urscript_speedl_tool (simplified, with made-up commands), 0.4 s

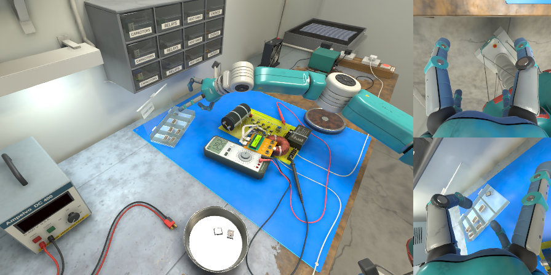R -33 414 676, -68 60 42, 51 80 -30, 47, tips 0 -30 112, 95 0 109, 0 30 111, -94 0 110. L 322 464 51, 0 100 0, -9 0 100, 126, tips 0 73 123, 73 0 123, 0 -73 123, -73 0 123. Camera 1338, 2 67 74, 100 -3 0

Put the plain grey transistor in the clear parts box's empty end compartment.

right: speedl(in_tool([-0.001, 0.005, -0.098, 0.00, 0.00, 0.00]), a=5)
right: rq_move(161)
right: set_thumb([0.000, 0.000, 0.000])
right: set_index([0.000, 0.000, 0.000])
right: set_middle([0.000, 0.000, 0.000])
right: set_ring([0.000, 0.000, 0.000])
left: speedl(in_tool([0.000, 0.000, 0.000, 0.00, 0.00, 0.00]), a=5)
left: rq_move(0)
left: set_thumb([0.000, 0.000, 0.000])
left: set_index([0.000, 0.000, 0.000])
left: set_middle([0.000, 0.000, 0.000])
left: set_ring([0.000, 0.000, 0.000])
